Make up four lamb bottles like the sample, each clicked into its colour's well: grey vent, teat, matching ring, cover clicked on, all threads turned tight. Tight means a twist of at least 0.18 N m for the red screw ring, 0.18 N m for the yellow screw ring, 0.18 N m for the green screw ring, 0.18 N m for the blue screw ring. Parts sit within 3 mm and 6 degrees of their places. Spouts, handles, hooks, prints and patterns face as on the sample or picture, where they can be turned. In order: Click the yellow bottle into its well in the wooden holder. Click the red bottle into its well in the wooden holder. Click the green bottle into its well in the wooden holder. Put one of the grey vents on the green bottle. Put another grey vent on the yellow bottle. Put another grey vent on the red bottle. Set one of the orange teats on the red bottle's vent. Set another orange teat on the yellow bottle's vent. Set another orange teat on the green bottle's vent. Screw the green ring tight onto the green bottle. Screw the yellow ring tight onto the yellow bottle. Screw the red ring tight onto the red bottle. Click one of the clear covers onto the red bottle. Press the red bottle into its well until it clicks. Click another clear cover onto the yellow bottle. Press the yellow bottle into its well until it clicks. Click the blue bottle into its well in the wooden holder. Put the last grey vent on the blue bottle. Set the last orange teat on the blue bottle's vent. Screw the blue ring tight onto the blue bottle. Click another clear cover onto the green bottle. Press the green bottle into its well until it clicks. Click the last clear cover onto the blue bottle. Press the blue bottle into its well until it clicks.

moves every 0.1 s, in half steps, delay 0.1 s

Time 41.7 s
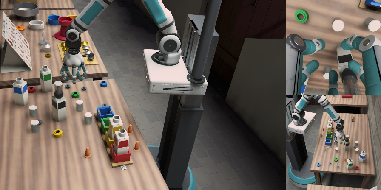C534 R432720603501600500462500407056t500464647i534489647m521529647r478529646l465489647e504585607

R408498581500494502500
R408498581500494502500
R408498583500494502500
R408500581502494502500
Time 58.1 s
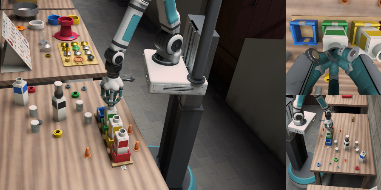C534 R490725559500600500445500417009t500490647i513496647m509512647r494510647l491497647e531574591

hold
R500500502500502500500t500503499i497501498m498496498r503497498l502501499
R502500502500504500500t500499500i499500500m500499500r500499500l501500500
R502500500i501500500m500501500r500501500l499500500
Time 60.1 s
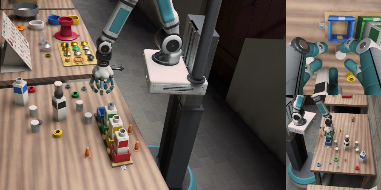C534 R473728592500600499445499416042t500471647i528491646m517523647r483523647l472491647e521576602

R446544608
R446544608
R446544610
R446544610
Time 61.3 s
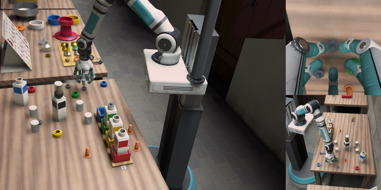C534 R443757650500600500445500416042t500471647i528491646m517523647r483523647l472491647e488604633

R502504500
hold
hold
hold
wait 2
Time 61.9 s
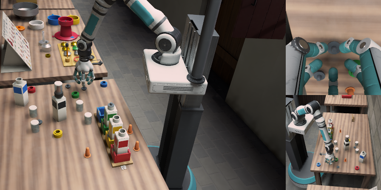C534 R443757650500600500445500416042t500471647i528491646m517523647r483523647l472491647e488604633

R502498498
hold
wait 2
R502506500t500503500i497501500m498497500r503497500l503501500
R502514500t500505500i496501500m497496500r503496500l505502500
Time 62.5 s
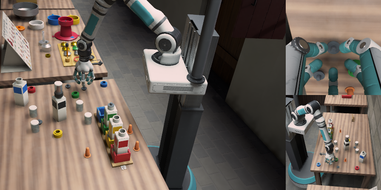C534 R443758649500600500445500416041t500472647i528491646m517523647r483523647l473491647e488604633

R502524500t500505500i496501500m497496500r503496500
R502530500t500505500i496501500m497496500r503495500l505502500
R502528500t500505500i496501500m497496500r503496500l505502500
R502518500t500505500i496501500m497496500r503496500l505502500
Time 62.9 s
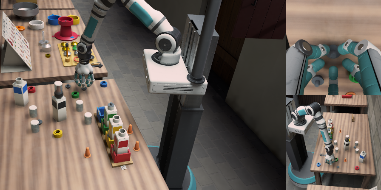C534 R443763649500600500445500416030t500477647i524492646m514519647r486518647l478493647e485609634

R502508500t500505500i495501500m497496500r504495500l505502500
Rt500505500i495501500m496496500r504495500l505502500
Rt500505500i495502500m496496500r504495500l505502500
Rt500505500i495502500m496495500r504495500l506502500
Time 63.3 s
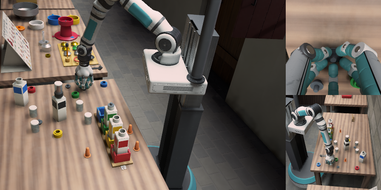C534 R443765649500600500445500416018t500483647i519494647m510514647r490513647l483495647e484610635

R502500500t500505500i495502500m497495500r504495500l506502500
R502502500t500505500i495502500m497495499r504495499l506502499
Rt500500499i495502500r501498499l506502500
Rt500500499i495502500m499499499l502500499
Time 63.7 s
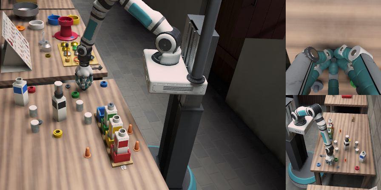C534 R443765649500600500445500416009t500487648i514496647m508511648r493510648l488496648e484610635

Rt500505497i495501497m496495496r504493496l506502496
Rt500508497i494502496m495493496r506491495l508502495
R502498500t500507497i494502495m495493496r506492495
R502488500t500505498i495502496m496494497r505493496l507502496
R502472500i494502496
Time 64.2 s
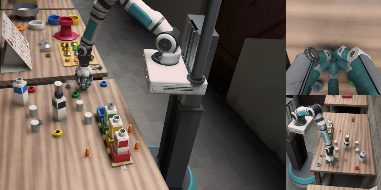C534 R443765649500600500445500416008t500488647i513496647m508510647r493509648l489496647e484609634

R502450498
R505436492t500506497m495494496
R510442469
R518456443l507503496
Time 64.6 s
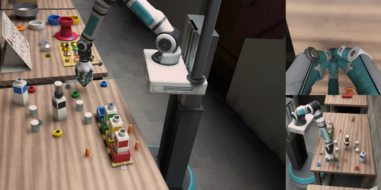C534 R444754648499600500445500416008t500487647i513496647m508510647r493509648l489496647e490600631

R526464416
R531464398
R534464389
R536464387
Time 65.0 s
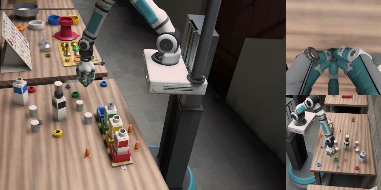C534 R449746628499600501445500417008t500487647i513496647m508510647r493509648l489497647e496591618

R536462387
R534462387
R534464387
R534464389
